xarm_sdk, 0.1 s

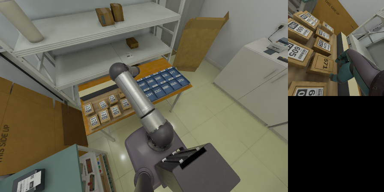R 640 15 870, 13 9 -99, 29 95 12, 29, tips 15 17 125, 15 77 126, 6 44 74, -10 40 66, -21 39 59. Base. Camera 6 120 1619, 49 -27 -83, -47 -88 0
arm.set_servo_cartesian([639.6, 14.8, 869.7, 172.9, 5.4, 162.6])
arm.set_gripper_position(254)
arm.move_thumb(15.1, 16.8, 124.7)
arm.move_index(14.7, 77.3, 125.9)
arm.move_middle(6.1, 43.8, 73.8)
arm.move_ring(-9.9, 40.4, 66.1)
arm.move_little(-21.1, 39.0, 59.2)
base.move(0.0, 0.0, 0.0)

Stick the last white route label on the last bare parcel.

arm.set_servo_cartesian([645.9, -2.2, 874.1, 167.8, 7.4, 151.5])
arm.set_gripper_position(214)
arm.move_thumb(15.0, 19.7, 124.8)
arm.move_index(14.6, 72.1, 125.9)
arm.move_middle(6.1, 44.1, 73.5)
arm.move_ring(-9.9, 40.4, 65.8)
arm.move_little(-21.3, 39.4, 59.1)
